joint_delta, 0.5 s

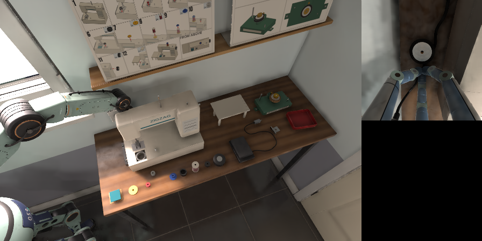R joints -1 60 59 0 47 141, 661 14 793, 11 0 -99, -76 -65 -9, 0, tips 0 -7 146, 7 4 147, -7 5 146. Torso joints 271. Base. Camera 466 -608 1740, 33 43 -84, 73 -68 -6

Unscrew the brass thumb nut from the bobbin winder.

R500517490489485508500t500503498i495498498m504498498
